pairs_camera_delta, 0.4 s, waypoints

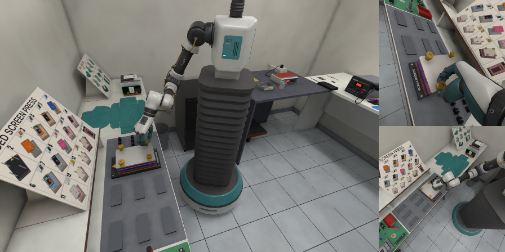R -217 81 913, -2 80 59, -51 50 -70, 16, tips 12 31 124, 24 59 125, 8 66 126, -10 43 56, -22 42 51. Base. Camera 702, 3 -80 -60

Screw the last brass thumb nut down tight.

position x=-3 y=-2 z=+1 rotation rx=+0.2 ry=+2.6 rz=+2.4 grip=-16 thumb thumb_x=+12 thumb_y=+29 thumb_z=-12 index index_x=-3 index_y=-11 index_z=-5 middle middle_x=-3 middle_y=-20 middle_z=-9 ring ring_x=+0 ring_y=+0 ring_z=+0 little little_x=+0 little_y=+0 little_z=+0 | base forward=+0 left=+0 turn_left=+0.0
